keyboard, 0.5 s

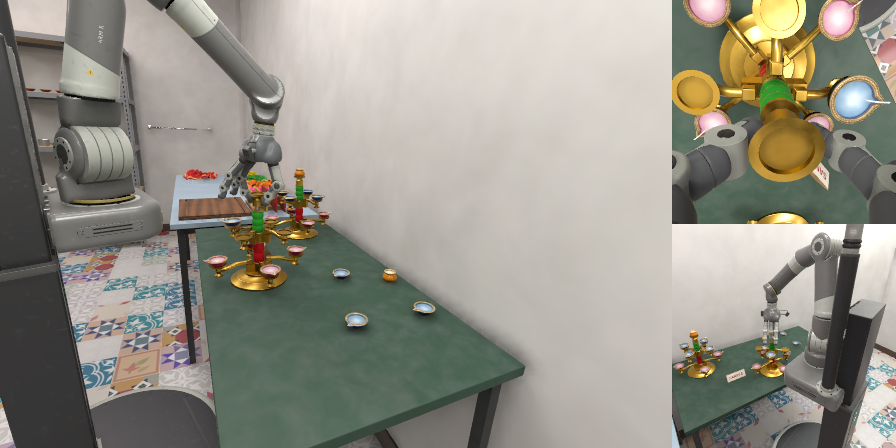R -216 199 917, -11 99 3, -96 -11 24, 24, tips 0 -25 175, 30 95 176, 0 22 177, -30 94 176. Base. Camera 455, 1 28 96, 100 -5 0

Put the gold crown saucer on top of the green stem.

> f7 x15
